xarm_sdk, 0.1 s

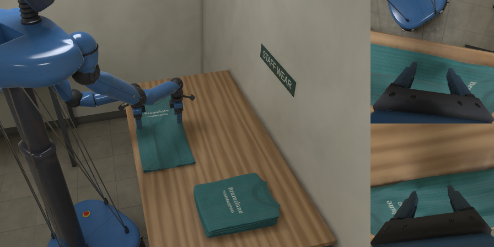R 637 -199 73, 0 -1 -100, -63 -78 1, 75. L 458 -52 73, 0 0 -100, 63 78 0, 76. Base. Camera -668 -1374 1389, 60 51 -61, 63 -77 -3
right.set_servo_cartesian([637.3, -198.8, 72.7, 179.6, 0.0, -38.7])
right.set_gripper_position(676)
left.set_servo_cartesian([457.7, -51.5, 72.8, -179.9, -0.2, 141.2])
left.set_gripper_position(684)
base.move(0.0, 0.0, 0.0)

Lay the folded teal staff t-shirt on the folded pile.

right.set_servo_cartesian([637.5, -198.9, 56.3, 179.6, 0.0, -38.7])
right.set_gripper_position(681)
left.set_servo_cartesian([457.9, -51.6, 56.5, -179.9, -0.2, 141.2])
base.move(-0.1, -0.1, 0.0)
